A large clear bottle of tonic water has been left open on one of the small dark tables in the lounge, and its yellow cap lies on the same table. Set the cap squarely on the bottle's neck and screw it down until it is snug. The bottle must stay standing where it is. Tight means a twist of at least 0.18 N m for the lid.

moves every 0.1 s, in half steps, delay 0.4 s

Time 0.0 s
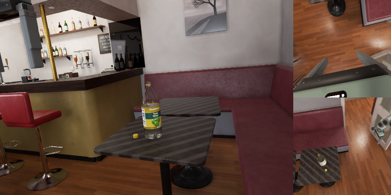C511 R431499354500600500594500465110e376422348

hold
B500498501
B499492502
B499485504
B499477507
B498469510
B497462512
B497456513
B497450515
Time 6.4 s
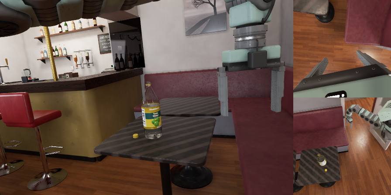C511 R559539365500600500600500494110e509462343

R496508526507502497460
R497506523507502497466
R494506522506504498500
R495504524506504498500
R496504521506502498500
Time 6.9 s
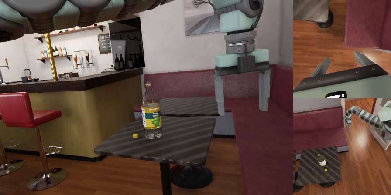C511 R559541374505600506600496491089e507466344

R494506522506502498500
R494506522506502498500
R496504526505500496500
R499502529505500496500
R497504528505502496500
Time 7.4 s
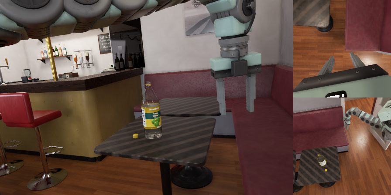C511 R558542380507599511599494488060e505469345

R491508530507506497500e467612575
R480516539510508498500e456620600
R473526549511512500500e451604608
R465536550512514502500e451584602
R466534556511512500500e452558586
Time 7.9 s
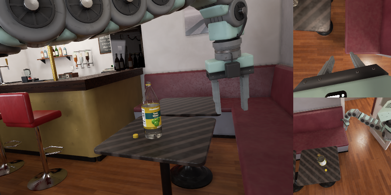C511 R557543387511598514599491487060e502472347

R462530578512510497500e444546592
R450528600516512497500e424552611
R430536615517514499500e418554618
R429542612515516500500e415558606
R429542607513516501500e415556591
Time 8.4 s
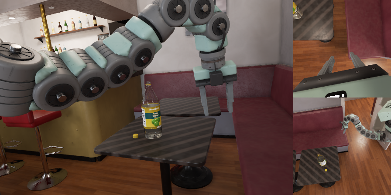C511 R551547400515596523597491478060e492493369

R424542607513516501500
R423540605511514500500
R420542602511514500500
R421540600511514500500
R418544597509514500500
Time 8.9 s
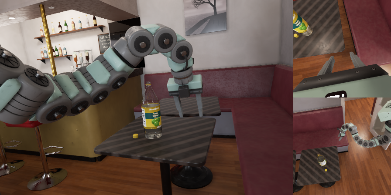C511 R534556428519591536593494465060e472506395

R419544594508512499500
R417544595508512499500
R413546592508512499500
R415544591509512496500
R417546590511510495500
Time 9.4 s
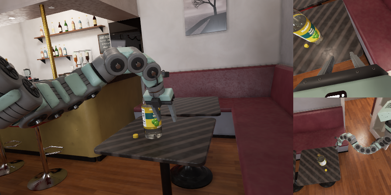C511 R514567454523588541588499453060e447514409

R416548589511510495500
R417548590510508493500
R417546590511506491500
R418548592512504488500
R422546592516502487500
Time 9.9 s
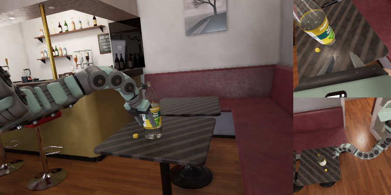C511 R492580478529585545583502444060e425521416

R431544593520496485500
R442538586523492483500
R461530571522490486500
R475522552519488489500
R489514529513490494500
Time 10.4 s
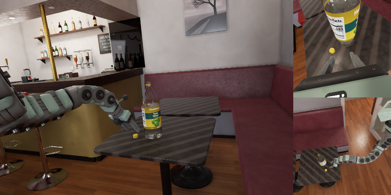C511 R471592502538577551580500440060e411532419

Re500524491
hold
R503498501
hold
R507506501502500499488
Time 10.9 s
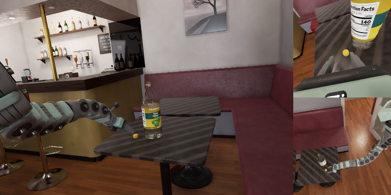C511 R463598515541565564584500446060e410542419

R520512506
R532520512
R538526523
R533528527500498500500
R526530524
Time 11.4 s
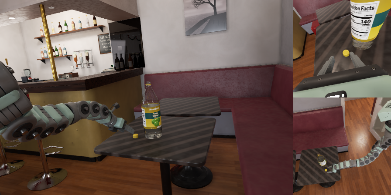C511 R464599516541564565584500446060e410544418

R518524521
R509518516
R507508512
R503508503
hold
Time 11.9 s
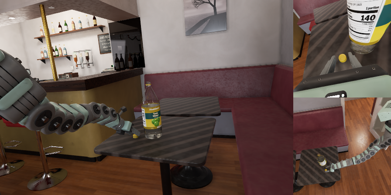C511 R472606521541564565584500446048e423545422

R500498500500500500500
R500498500500500500460
R500500500500500500460
R500500500500500500460
R501500502500500500460
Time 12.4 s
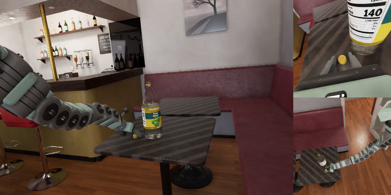C511 R474608523541564565585500447048e427544425

R500500500500500500463
R500500500
hold
hold
hold
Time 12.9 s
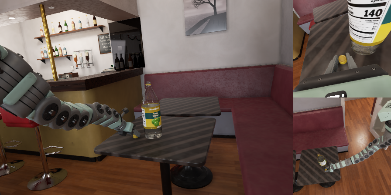C511 R474608523541564565585500447031e427544425

hold
R492476492496500500500
R486448482488502498500
R481416471483502501500
R480392465479500502500
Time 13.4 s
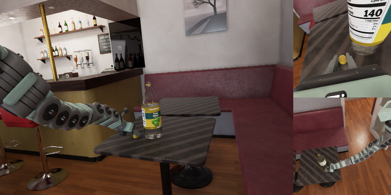C511 R474608523541564565585500447030e427544425

R485380465478496505500
R490378467479494507500
R496376476480490509500
R499374483482484510500
R507372491486478513500e550416531
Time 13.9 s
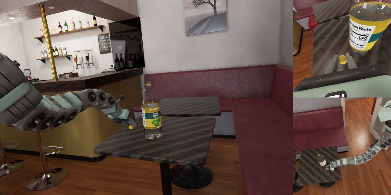C511 R470588517539572558585495448030e418536424

R512374497490472513500
R523372508497468512500
R533380512499462513500
R544390516506456513500
R554402518513452510500
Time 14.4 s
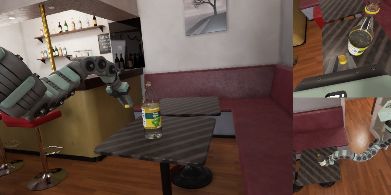C511 R469556512525581553592497461030e419515429

R563424514518448507500e681440454
R569440514525446507500e678450458
R575458511528450503500e650456459
R573474508529456501500
R557492501525468498500
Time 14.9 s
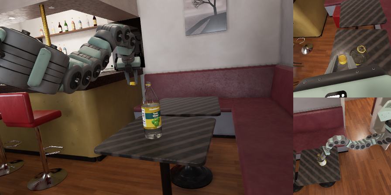C511 R479528516498580560600505497030e453493428

R544498501518478497500
R522504501510488498500
hold
hold
hold
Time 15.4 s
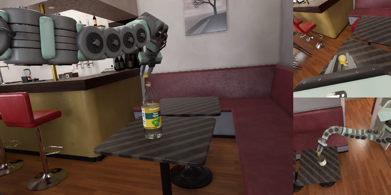C511 R496521518472566570593502536030e488480419

hold
hold
R500502500505500502500
R503502501513500505500
R504506498518500507500
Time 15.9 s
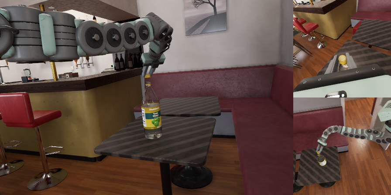C511 R498521518470564571592500539030e491479419

R503504501521500508500
R501506502521500508500
R499510503519500509500
R501510502517500508500
R501510502514500507500
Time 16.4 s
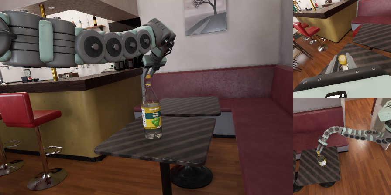C511 R499522518468557576592500539030e492485417

R500514500
R498514501
R499510503
R500506504
R499502507
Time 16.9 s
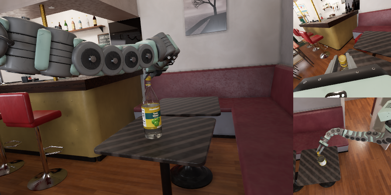C511 R499524519464543583592500539030e492497413

R496500511497502497500
R496502511486502493500
R496506506476500491500
R498508505473500488500e501418528
R501508502473500488500e497412529
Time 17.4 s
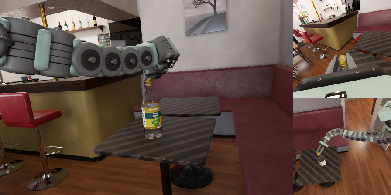C511 R498527520465543583592500539030e492498413

R499508498479500492500
R498502501487500495500
hold
hold
hold
